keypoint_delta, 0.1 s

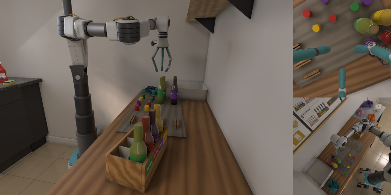R 103 148 1079, 0 100 0, 93 0 37, 52, tips 0 -33 200, 28 16 200, -28 16 199. Base. Camera 427, 0 30 95, 100 -1 0

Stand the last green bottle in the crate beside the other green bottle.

R507510564496501499505500501t500499500i500500500m500500500 B500500500
